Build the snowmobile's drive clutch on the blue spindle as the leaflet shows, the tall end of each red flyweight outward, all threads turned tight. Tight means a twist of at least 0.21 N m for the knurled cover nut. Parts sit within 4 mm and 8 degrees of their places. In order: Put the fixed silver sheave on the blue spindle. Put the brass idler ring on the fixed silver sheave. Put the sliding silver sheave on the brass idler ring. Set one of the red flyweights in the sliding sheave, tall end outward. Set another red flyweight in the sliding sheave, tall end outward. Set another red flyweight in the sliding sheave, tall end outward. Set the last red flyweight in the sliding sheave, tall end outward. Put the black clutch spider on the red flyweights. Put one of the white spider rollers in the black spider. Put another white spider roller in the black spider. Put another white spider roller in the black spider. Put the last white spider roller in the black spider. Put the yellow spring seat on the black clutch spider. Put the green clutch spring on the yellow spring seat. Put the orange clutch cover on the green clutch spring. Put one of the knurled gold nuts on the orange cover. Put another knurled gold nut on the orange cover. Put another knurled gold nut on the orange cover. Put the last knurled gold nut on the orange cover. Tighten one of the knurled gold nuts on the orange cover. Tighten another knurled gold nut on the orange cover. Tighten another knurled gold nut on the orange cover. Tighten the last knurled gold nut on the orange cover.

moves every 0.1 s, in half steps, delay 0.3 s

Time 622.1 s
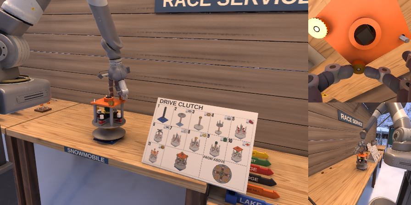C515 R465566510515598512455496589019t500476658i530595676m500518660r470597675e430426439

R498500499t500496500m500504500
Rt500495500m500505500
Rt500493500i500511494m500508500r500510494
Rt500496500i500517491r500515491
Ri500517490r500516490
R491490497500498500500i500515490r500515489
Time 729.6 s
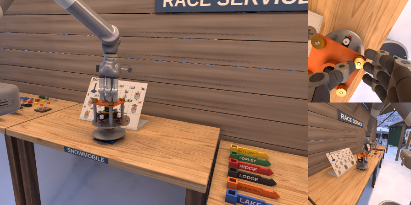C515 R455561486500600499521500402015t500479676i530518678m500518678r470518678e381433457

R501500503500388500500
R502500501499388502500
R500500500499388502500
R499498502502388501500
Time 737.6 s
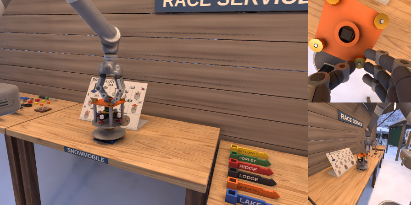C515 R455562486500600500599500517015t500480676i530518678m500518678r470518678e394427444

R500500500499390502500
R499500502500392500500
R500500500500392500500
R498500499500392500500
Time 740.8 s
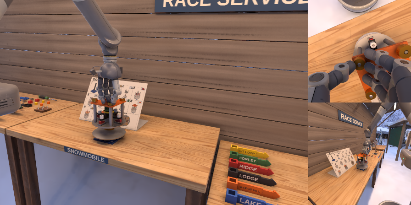C515 R455563487500600500448500586018t500479676i530518678m500520679r470518678e405427435

R498510499500614500500t500501500
R500510500500616500500m500495498
R500510500500616500500
R499508502500616500500t500502501i500504501
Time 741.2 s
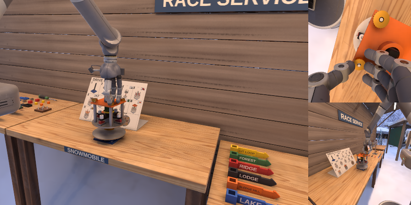C515 R455564486500600500541500591018t500478676i530515677m500520678r470518678e400427440

R500508500500614500500i500504501m500494499
R500508500500614500500i500501500
R500510500501614498500t500503500m500493498e467514537
R500510500501614498500
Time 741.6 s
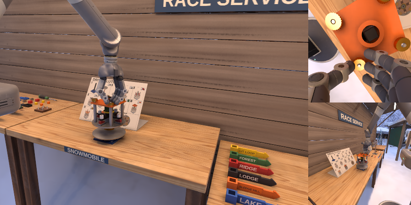C515 R455564486499600500593501537018t500478676i530518678m500520678r470518678e395428445

R500510500498616499500
R500510500498616499500m500492498
R500510500499614497500t500504499
R500510500499614497500
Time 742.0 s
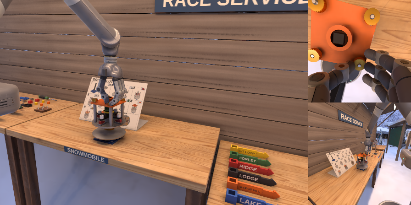C515 R455564486499600500588501452018t500478677i530518678m500520678r470518678e388431452

R500510500500614500500
R501510498500614500500m500491497
R499508497498616499500t500504499
R498510499498614499500
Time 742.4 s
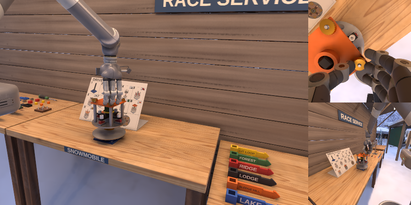C515 R455564486499600500521501402017t500479676i530518678m500520679r470518678e380436459

R500510500498614499500t500505499m500491497
R498508499498616499500
R498510499498616499500m500490497
R498510499499614502500t500506499
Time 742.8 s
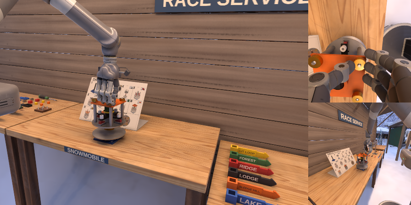C515 R455564486500600501438500421017t500479676i530518678m500519678r470518678e372444469

R500508500499614502500
R500502500497584501500e472558535
R498490499499536502500t500506498m500490497e480538520
R498486499500480500500t500506498e494502500
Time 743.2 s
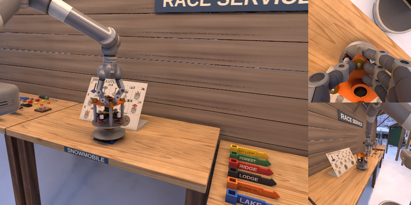C515 R455564486500600500400500497017t500479676i530518678m500519678r470518678e364456478

R500494500500426500500m500496499e514462480
R501498498499394502500t500498500m500501500
R503500497499388502500t500496501m500506502
R501500498500388500500m500507502
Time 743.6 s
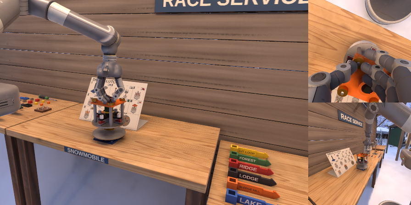C515 R454562486500600500401500486003t500484675i530518678m500510676r470518678e362457478

R500498500502388501500
R500498500502390501500
R503500499500396500500e538456454
R501500498500400500500
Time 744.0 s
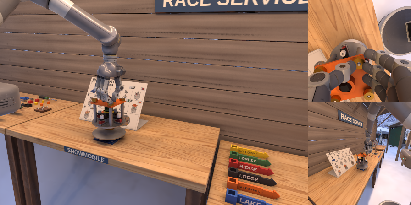C515 R454562486499600500447500415013t500481676i530518678m500517678r470518678e370444469

R500498500500396500500
R502500501500390500500
R502500501500388500500
R502500501499388502500
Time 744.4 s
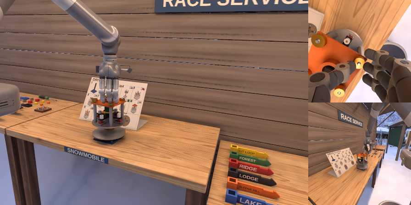C515 R455562486500600500525500403014t500480676i530518678m500517678r470518678e379435459

R500500500499388502500
R502500501502388501500
R500500500502388501500
R500500500500388500500
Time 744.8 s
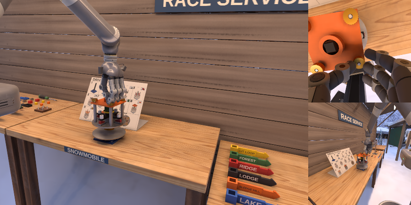C515 R455562486500600499590500457014t500480676i530518678m500517678r470518678e387431452

R499500502500388500500
R499500502499388502500
R500500500499388502500
R500500500500388500500
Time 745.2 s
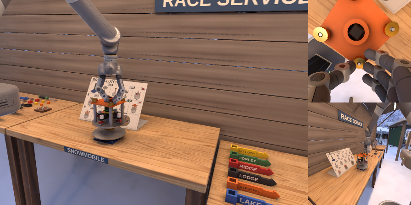C515 R455562486500600500586500551014t500480676i530518678m500517678r470518678e393428445

R499500502500388500500
R497500501499388502500
R500500500499390502500
R500500500500392500500
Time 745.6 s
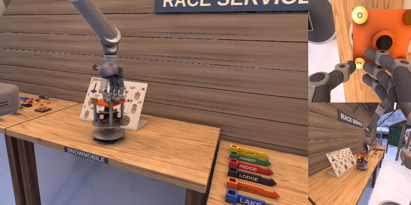C515 R455562487500600500527500596014t500480676i530518678m500517678r470518678e399427439

R498500499502394501500
R498500499500394500500
R501500498500394500500
R498500499499394502500
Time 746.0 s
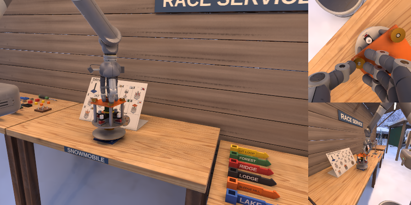C515 R454562487500600500446500584014t500480676i530518678m500517678r470518678e404426434

R499500497499392502500
R501500498500392500500
R501500498500394500500e516502485
R500500500500396500500
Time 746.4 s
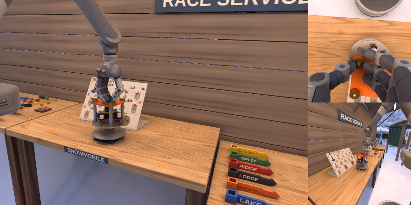C515 R454562486500600500401500517014t500480676i530518678m500517678r470518678e409426430

R500500500500430500500
R498500499500474500500
R498500499
hold
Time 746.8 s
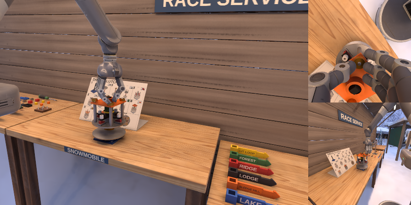C515 R455562486500600500414500448014t500480676i530518678m500517678r470518678e412427426

hold
R500510500
R500520500499504502500
R500518500499538502500
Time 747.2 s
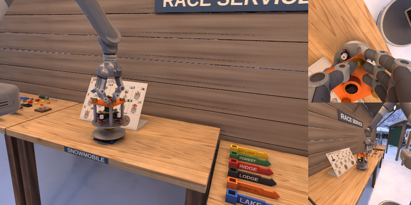C515 R454562486500600500415500447014t500480676i530518678m500517678r470518678e412426426

R498512499500580500500
R497512501500602500500
R497512501500608500500t500498501
R500512500499610502500m500500501
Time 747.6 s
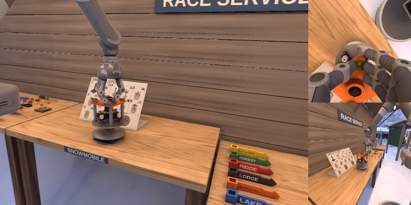C515 R454563486500600500403500474014t500481675i530518678m500518678r470518678e411427428

R499512502499610502500
R501512504498610499500
R499512502498614499500r500503501
R499510502500614500500t500499501m500498500
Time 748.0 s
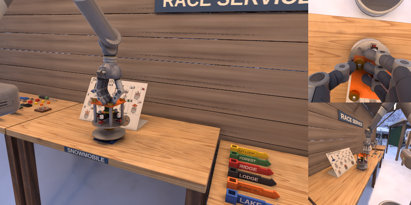C515 R455564486500600501422500562016t500480675i530518678m500519678r470517677e407427433

R500510500499614502500r500500501
R500512500499616502500
R500510500500614500500t500499502r500499500
R500510500500614500500m500497500
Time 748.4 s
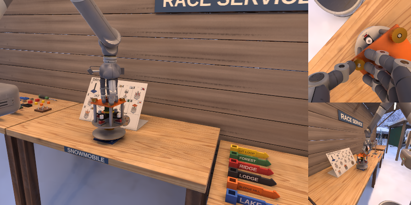C515 R455564487500600500486500599017t500479675i530518678m500520679r470519678e402427438

R500512500500614500500
R502512501500616500500i500505502m500496499
R500512500498616499500
R500512500498614499500m500496499
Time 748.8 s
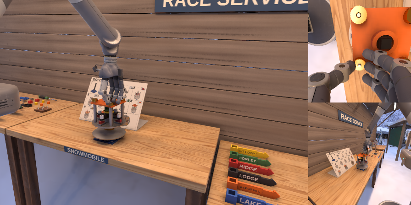C515 R455564486500600500567500574017t500479676i530515677m500520679r470518678e397428443

R500512500500614500500i500500499m500495499
R501512498501614498500i500499499m500495498
R499512497498614499500t500501500e464520540
R498512499498614499500t500501500e463524544
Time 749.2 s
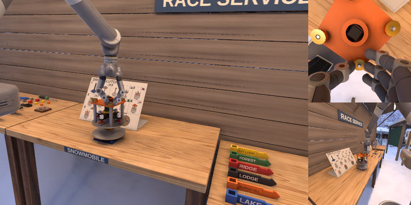C515 R455564486499600500600501496017t500479677i530519679m500519679r470518678e391430449

R498512499498616499500e463524542
R499510497498616499500m500494498e463528542
R498510499498614499500t500501500e463532544
R498510499498614499500
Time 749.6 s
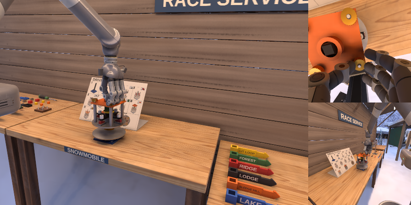C515 R455564486499600500552501415017t500479676i530518678m500519678r470518678e384434456

R498510499498614499500m500494499
R498510499498614499500m500493499
R498510499498614499500
R497510501497616501500m500493498
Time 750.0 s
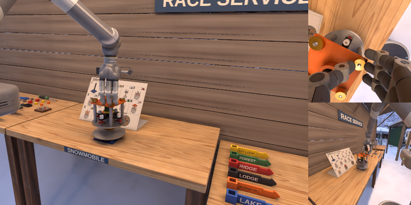C515 R455564486500600501479501402017t500479676i530518678m500519678r470518678e375440465

R498510499497616501500
R501510496498616499500t500503499
R501510498500614500500m500494498
R497502501500588500500t500505499e482542525
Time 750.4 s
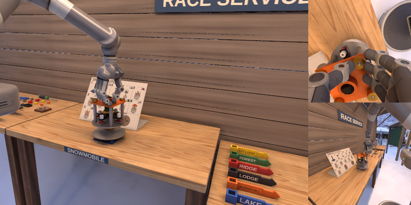C515 R454564487500600500412500453017t500478677i530518678m500518678r470518678e366451474

R499492502499542502500t500506498
R501478498499504502500t500507498m500493498e502480488
R502466490500484500500
R500466489500456500500t500501500m500502501
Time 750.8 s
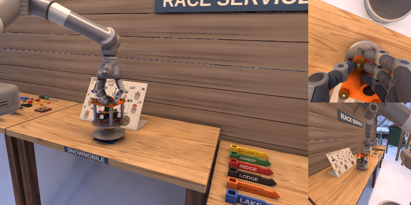C515 R454563486500600500401500513015t500478676i530518678m500516678r470518678e362459480

R496474494500418500500t500498501m500505502
R496484501500396500500
R492488504499390502500
R490488505499390502500m500502500
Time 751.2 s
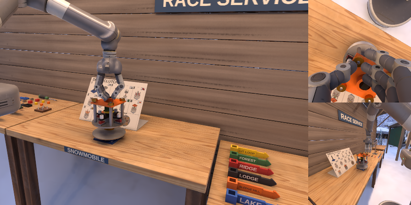C515 R454556485500600500406500467011t500482676i530518678m500516678r470518678e364449473

R490488505500390500500t500499500
R490488505500388500500
R490488505500388500500
R489490507502390501500
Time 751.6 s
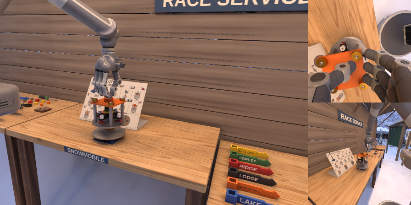C515 R452554486500600500464500407014t500480676i530518678m500518678r470518678e369436461

R486492508502390501500
R487492506500390500500
R485492507500390500500
R486494508499390502500
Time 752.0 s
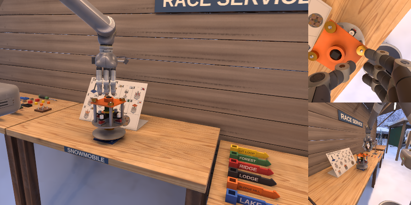C515 R449552487500600500537500407015t500480676i530518678m500518678r470518678e375428451

R486494508499390502500
R486496510500390500500
R484498509500390500500
R484498509499390502500
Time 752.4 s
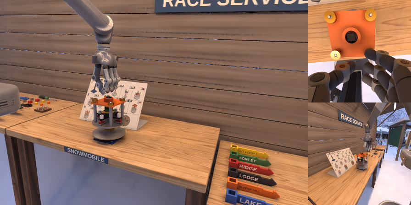C515 R446550489500600500595500467015t500480676i530518678m500518678r470518678e380424443

R484500509501388503500
R486500510502388501500
R485502507500390500500
R485504507500390500500
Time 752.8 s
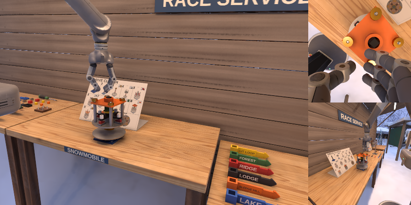C515 R443550491500600500586500551015t500480676i530518678m500518678r470518678e384422438

R486504510499390502500
R486506508499390502500
R486508508500388500500
R486508508500390500500
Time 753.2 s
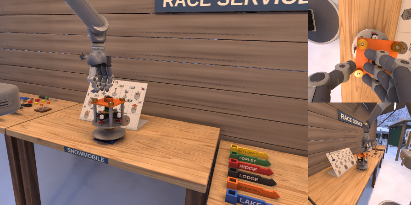C515 R439550493500600500518500598015t500480676i530518678m500518678r470518678e387421435

R487508506499394502500
R489510507499394502500
R489510507502394501500
R489510507502394501500e510502497
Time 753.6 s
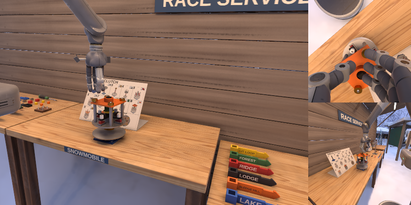C515 R436552494500600500438500579015t500480676i530518678m500518678r470518678e391421433

R490508505500396500500
R492510505500394500500
R492512505500392500500
R492516504500398500500
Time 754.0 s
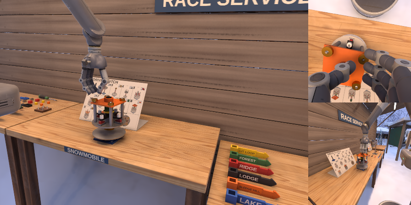C515 R434555496500600500400500498015t500480676i530518678m500518678r470518678e394421432

R494526504500422500500
R497530503500450500500e533512502
R497518501500476500500
hold
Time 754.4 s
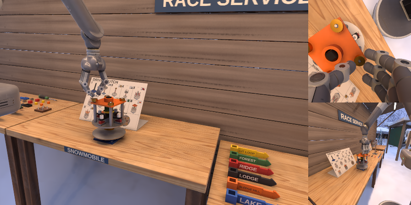C515 R432558497500600500421500439015t500480676i530518678m500518678r470518678e399423432

hold
hold
R503512499
R501522498501508503500
